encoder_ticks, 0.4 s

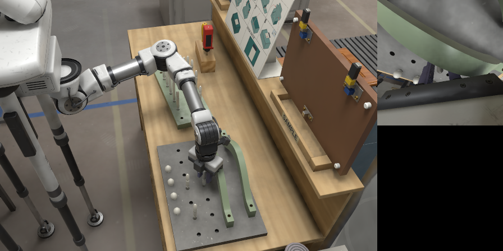R joints -18 100 97 104 82 81 57, 655 -277 75, 0 0 -100, 62 -78 0, 28. Torso joints 631. Camera 448 -966 1079, 15 68 -72, 98 -21 0
1846,3187,3151,3232,2980,2968,2691,28,631

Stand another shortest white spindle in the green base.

1846,3187,3151,3232,2979,2968,2692,0,631
